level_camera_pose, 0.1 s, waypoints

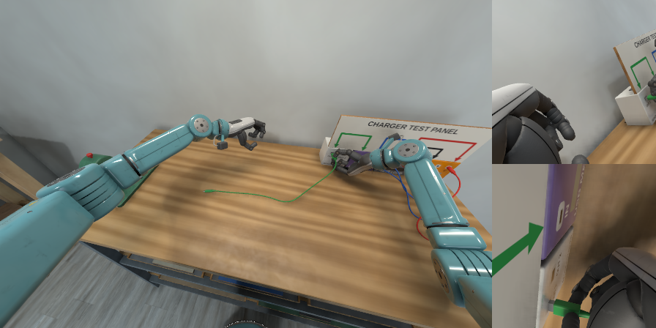R 324 409 477, -73 10 68, 4 99 -9, 0, tips 17 36 106, 20 54 108, 7 45 63. L 49 343 485, 60 80 10, -59 52 -61, 11, tips 17 -28 107, 18 -65 108, 6 -44 74. Base. Head 0 43. Camera 471, 0 68 73, 100 0 0
R581602369427510568504599491000t500500500i500500500m500500500 L512586371560580510441552439011t500500500i500500500m500500500 B500500500 E500500

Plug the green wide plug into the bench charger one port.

R581602370427511567504599489000t505527481i504476478 Lm499500500 E502500
